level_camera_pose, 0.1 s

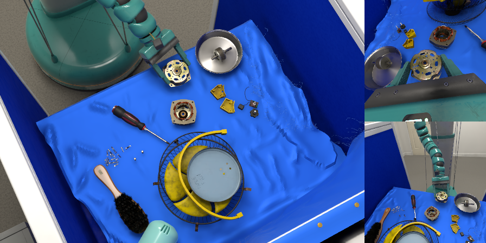R 18 1569 598, 56 61 -56, -72 1 -70, 76. Camera 1638, 2 96 27, 100 -2 0
R505892399556561444428501430076

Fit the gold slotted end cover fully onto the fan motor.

R507888388545565439419501441066
